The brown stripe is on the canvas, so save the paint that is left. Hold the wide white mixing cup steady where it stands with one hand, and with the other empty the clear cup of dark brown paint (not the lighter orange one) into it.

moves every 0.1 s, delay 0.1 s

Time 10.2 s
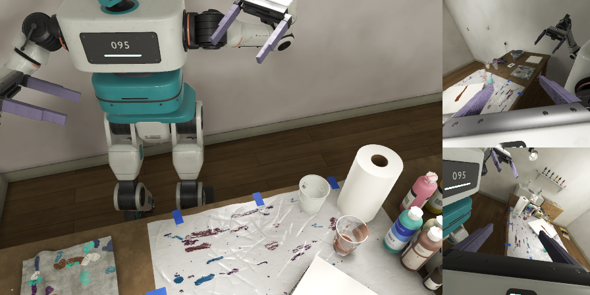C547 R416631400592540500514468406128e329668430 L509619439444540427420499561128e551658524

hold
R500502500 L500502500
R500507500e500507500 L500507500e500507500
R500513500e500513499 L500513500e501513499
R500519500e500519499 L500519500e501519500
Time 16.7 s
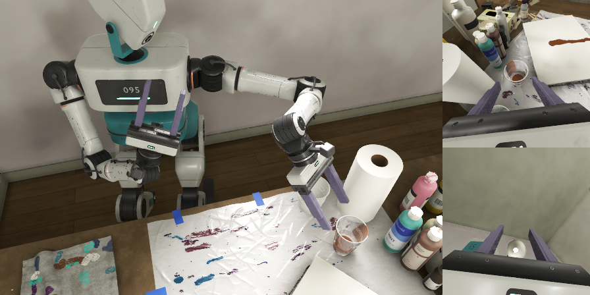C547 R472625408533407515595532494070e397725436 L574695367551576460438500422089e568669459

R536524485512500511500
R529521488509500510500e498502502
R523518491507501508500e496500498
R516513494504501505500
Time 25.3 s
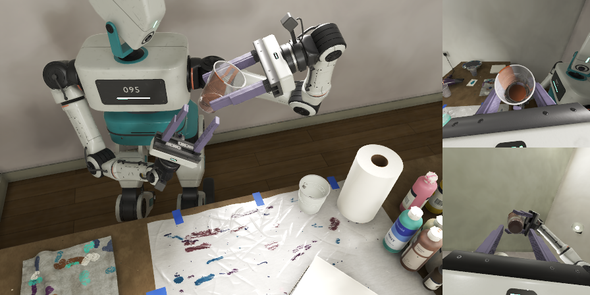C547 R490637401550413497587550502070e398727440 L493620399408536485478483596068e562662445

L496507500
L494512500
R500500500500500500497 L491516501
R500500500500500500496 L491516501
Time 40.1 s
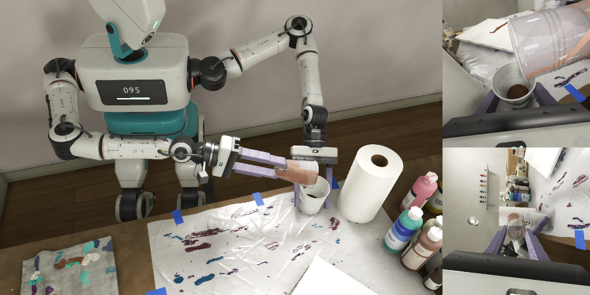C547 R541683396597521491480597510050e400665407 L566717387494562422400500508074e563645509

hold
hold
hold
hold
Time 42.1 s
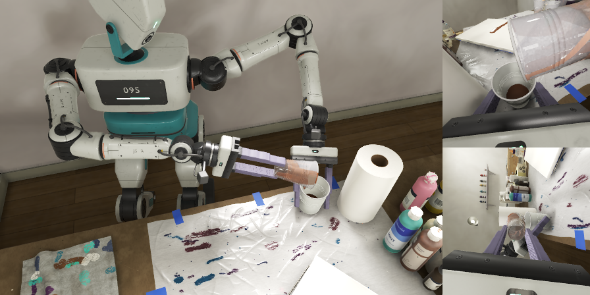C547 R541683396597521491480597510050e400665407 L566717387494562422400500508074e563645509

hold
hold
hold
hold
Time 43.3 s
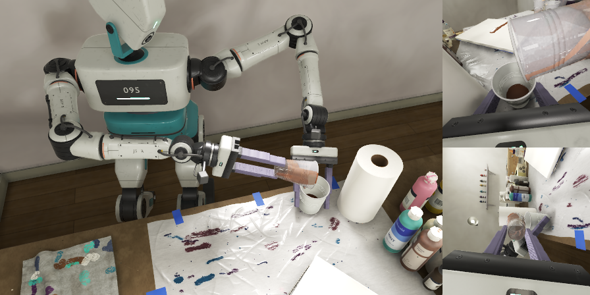C547 R541683396597521491480597510050e400665407 L566717387494562422400500508074e563645509

hold
hold
hold
hold
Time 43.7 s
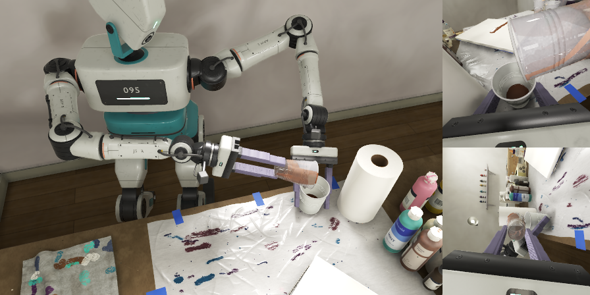C547 R541683396597521491480597510050e400665407 L566717387494562422400500508074e563645509

hold
hold
hold
hold
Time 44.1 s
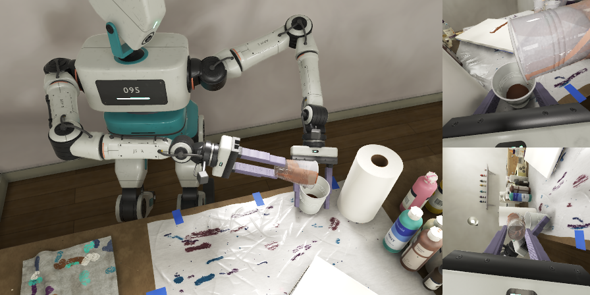C547 R541683396597521491480597510050e400665407 L566717387494562422400500508074e563645509

hold
hold
hold
hold
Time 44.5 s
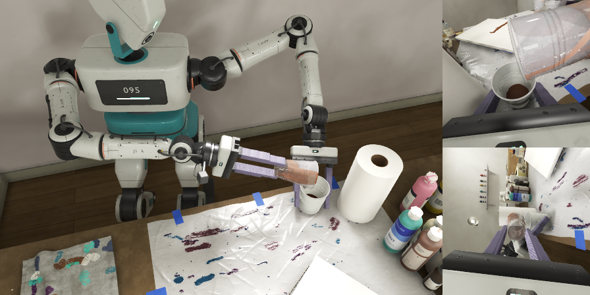C547 R541683396597521491480597510050e400665407 L566717387494562422400500508074e563645509

hold
hold
hold
hold
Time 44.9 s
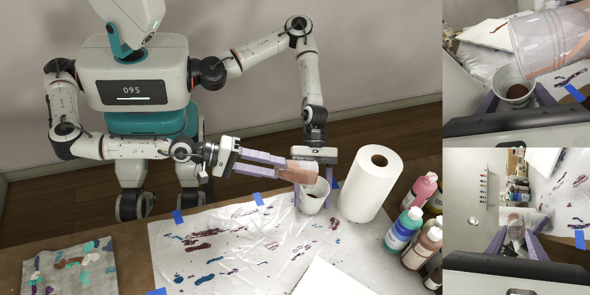C547 R541683396597521491480597510050e400665407 L566717387494562422400500508074e563645509

hold
hold
hold
hold
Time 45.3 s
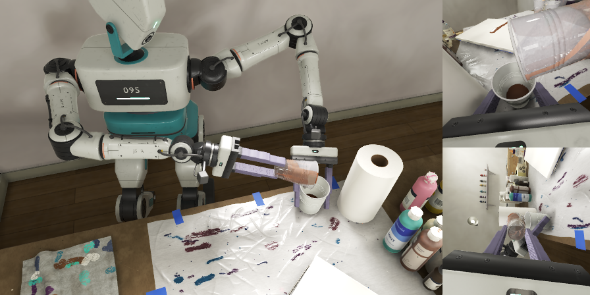C547 R541683396597521491480597510050e400665407 L566717387494562422400500508074e563645509

hold
hold
hold
hold
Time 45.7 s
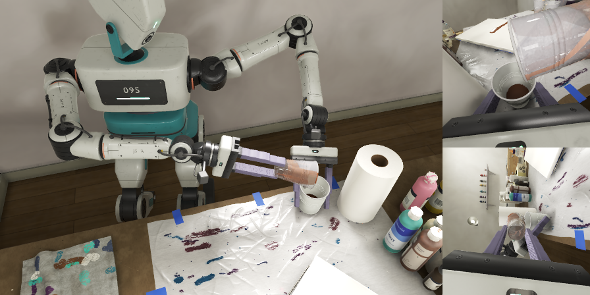C547 R541683396597521491480597510050e400665407 L566717387494562422400500508074e563645509

hold
hold
hold
hold
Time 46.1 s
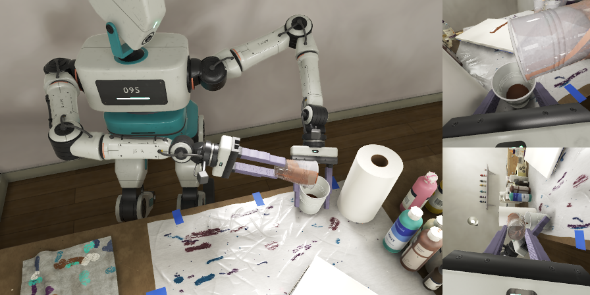C547 R541683396597521491480597510050e400665407 L566717387494562422400500508074e563645509

hold
hold
hold
hold
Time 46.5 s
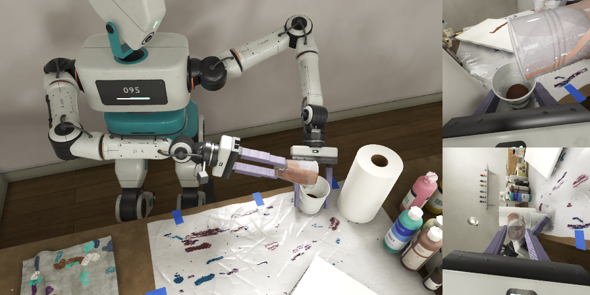C547 R541683396597521491480597510050e400665407 L566717387494562422400500508074e563645509

hold
hold
hold
hold
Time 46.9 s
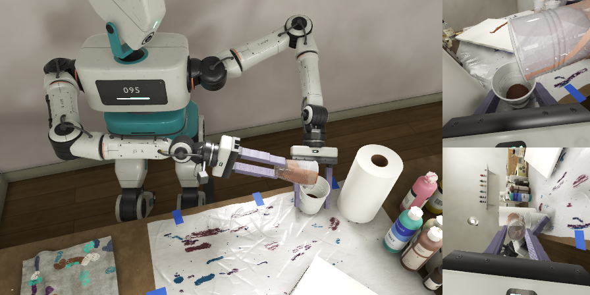C547 R541683396597521491480597510050e400665407 L566717387494562422400500508074e563645509

hold
hold
hold
hold
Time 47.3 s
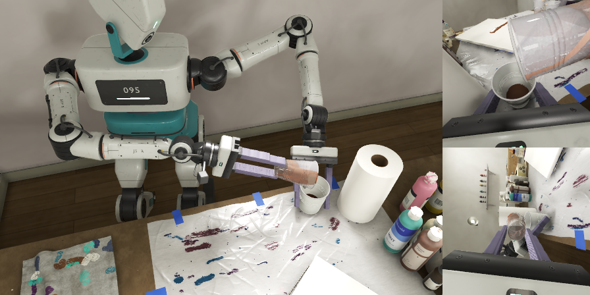C547 R541683396597521491480597510050e400665407 L566717387494562422400500508074e563645509

hold
hold
hold
hold
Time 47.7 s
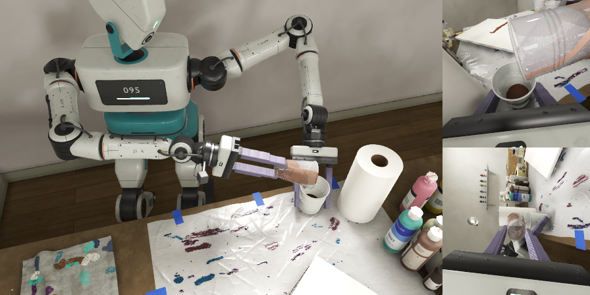C547 R541683396597521491480597510050e400665407 L566717387494562422400500508074e563645509

hold
hold
hold
hold
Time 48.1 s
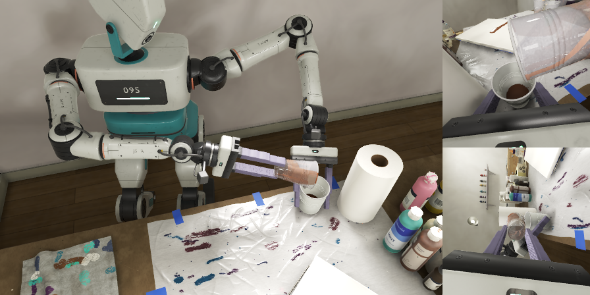C547 R541683396597521491480597510050e400665407 L566717387494562422400500508074e563645509

hold
hold
hold
hold
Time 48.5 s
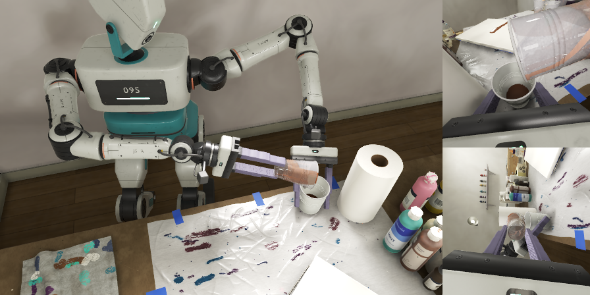C547 R541683396597521491480597510050e400665407 L566717387494562422400500508074e563645509

hold
hold
hold
hold
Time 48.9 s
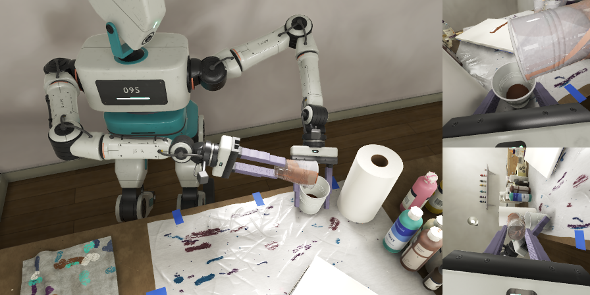C547 R541683396597521491480597510050e400665407 L566717387494562422400500508074e563645509

hold
hold
hold
hold
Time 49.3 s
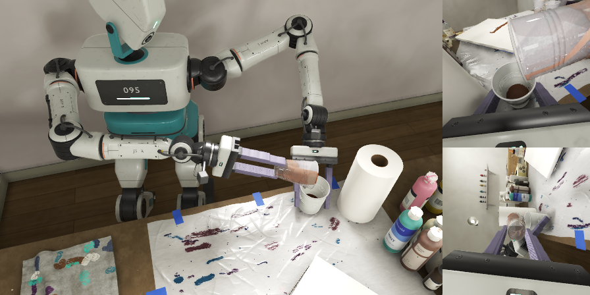C547 R541683396597521491480597510050e400665407 L566717387494562422400500508074e563645509

hold
hold
hold
hold
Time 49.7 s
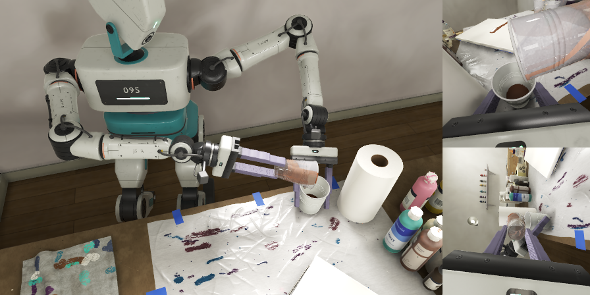C547 R541683396597521491480597510050e400665407 L566717387494562422400500508074e563645509

hold
hold
hold
hold
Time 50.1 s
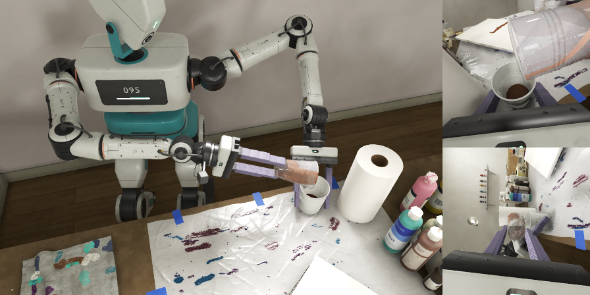C547 R541683396597521491480597510050e400665407 L566717387494562422400500508074e563645509

hold
hold
hold
hold
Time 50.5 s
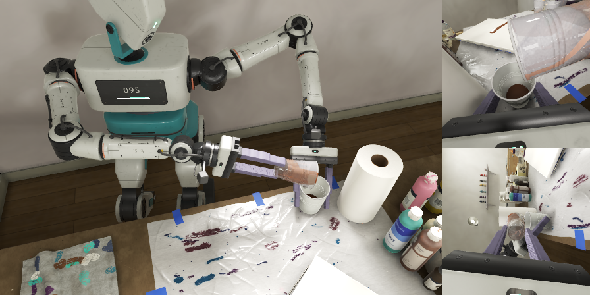C547 R541683396597521491480597510050e400665407 L566717387494562422400500508074e563645509

hold
R501501499500499499500
R502502499499499497500
R503503500499500493500
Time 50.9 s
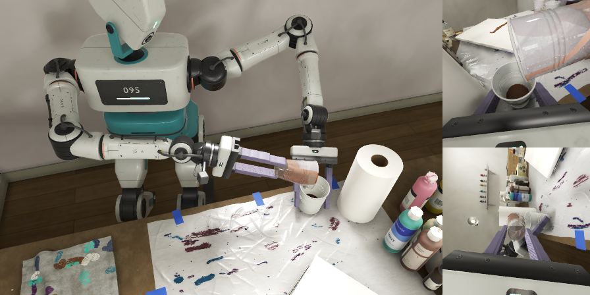C547 R541683396598521492480597510050e400665407 L566717387494562422400500508074e563645509

R503506500499500490500
R500508499499500486500
R497509500499500484500
R493509500499500482500
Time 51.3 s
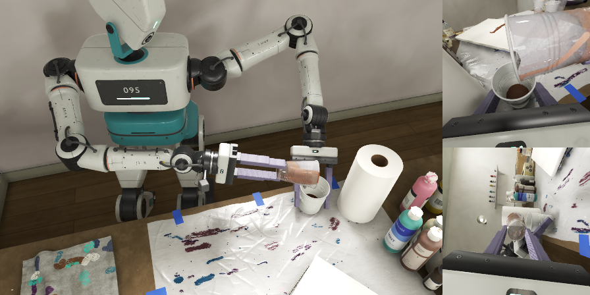C547 R542685396600506492495599509050e400682409 L566717387494562422400500508074e563645509

R490506500499500482500
R486499501499500482500
R484489502498500482500
R483474501498500482500
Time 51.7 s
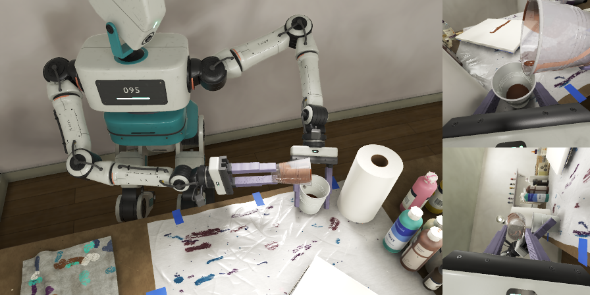C547 R538687396598479492521597507050e398702415 L566717387494562422400500508074e563645509

R483461502498500482500
R479454503499500482500e497506503
R474454503499500481500
R469455503499499481500
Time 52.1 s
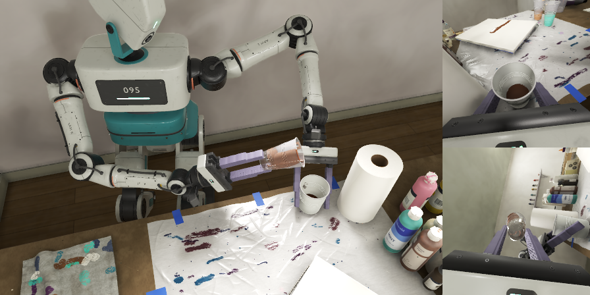C547 R529672397588454493546588505050e396707418 L566717387494562422400500508074e563645509

R465457504498499482500
R461460504498500483500
R458463504499500483500
R457466505499500483500e489507502
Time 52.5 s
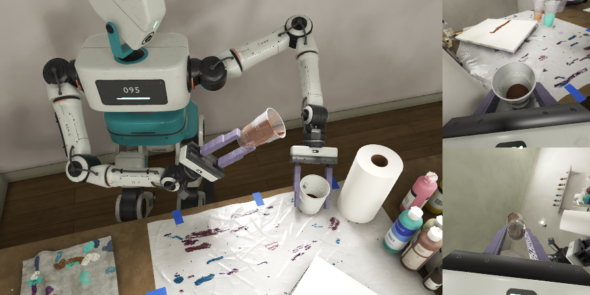C547 R514653398573432495568573503050e393711419 L566717387494562422400500508074e563645509

R458470505498500484500e489505501
R463476504499499487500
R469483503499499490500
R479489502499500493500
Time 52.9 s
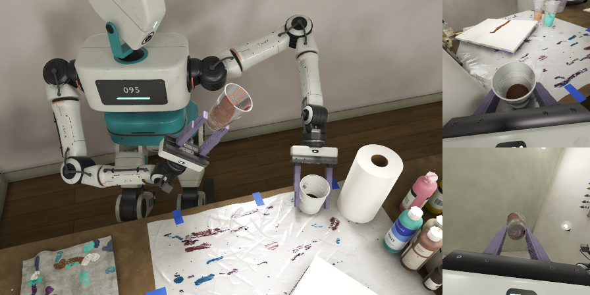C547 R496641400556418496583556503050e387714420 L566717387494562422400500508074e563645509

R487493501500500495500
hold
R499499500
hold
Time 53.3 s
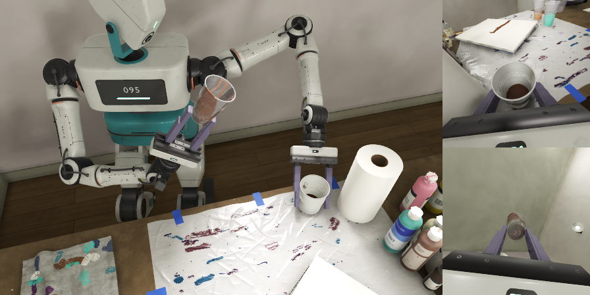C547 R490637401550413496587550502050e386715421 L566717387494562422400500508074e563645509

hold
hold
hold
hold
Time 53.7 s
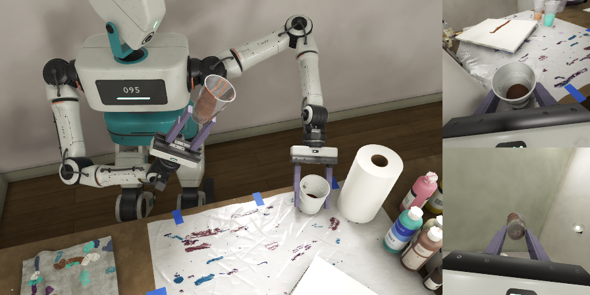C547 R490637401550413496587550503050e386715421 L566717387494562422400500508074e563645509

L500500500500500500522
hold
hold
hold
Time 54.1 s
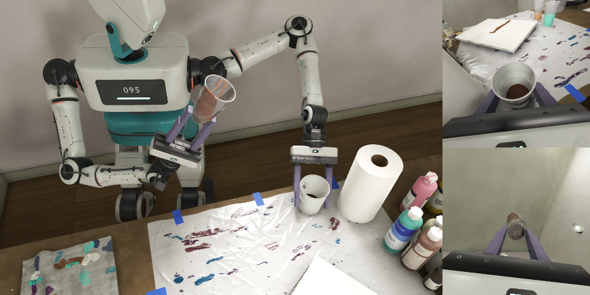C547 R490637401550413496587550503050e386715421 L566717387494562422400500508074e563645509

hold
hold
L500498502
L501495506
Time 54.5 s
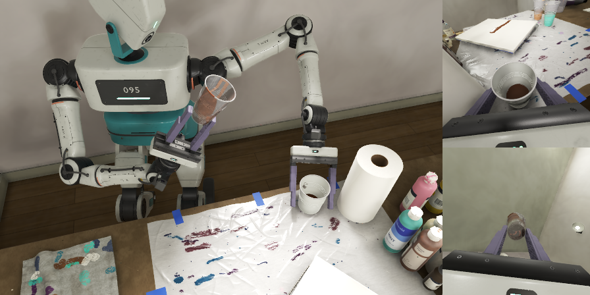C547 R490637401550413496587550503050e386715421 L566717387494562422400500508096e563645509

L501489514
L502482524
L502474532
L502469537
